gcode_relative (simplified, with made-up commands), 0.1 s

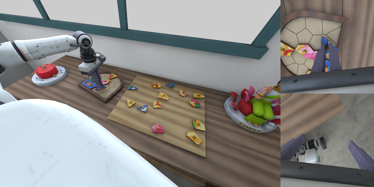R 320 -366 184, 0 0 -100, -42 -91 0, 128. L 372 522 67, -1 0 -100, -95 -33 1, 10. Base. Head 36 47. Camera 135 46 494, 55 40 -73, 58 -81 0

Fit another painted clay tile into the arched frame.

T2 G91 G1 X0.2 Y-0.2 Z-2.7 A0.0 B0.0 C0.0 S6.8
